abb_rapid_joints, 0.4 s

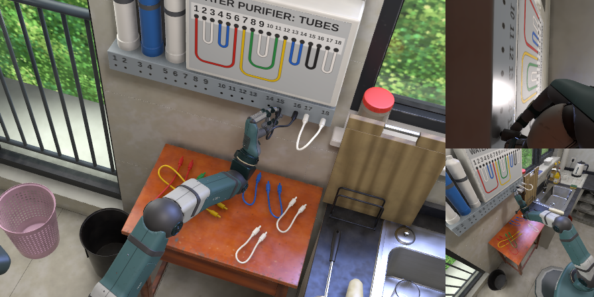R joints 15 45 81 -87 -31, 783 -192 430, 80 -52 30, -5 43 90, 2, tips 13 34 124, 16 57 125, 7 44 66. Torso joints 513. Base. Camera -332 -455 1649, 59 22 -78, 40 -91 4
MoveAbsJ [14.5,45.1,81.0,-87.2,-30.5], vmax, fine, tool0;
g_MoveTo 1.6;
Set_thumb [12.5,34.0,123.6];
Set_index [16.1,56.9,125.0];
Set_middle [6.5,44.3,65.8];
Set_torso [513.4];
Set_base [0.0,0.0,0.0];

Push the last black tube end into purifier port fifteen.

MoveAbsJ [14.3,46.9,78.3,-85.9,-30.7], vmax, fine, tool0;
g_MoveTo 0.0;
Set_thumb [19.3,63.7,110.8];
Set_index [21.9,27.1,109.2];
Set_middle [6.5,45.3,63.2];
Set_base [0.1,0.0,0.0];
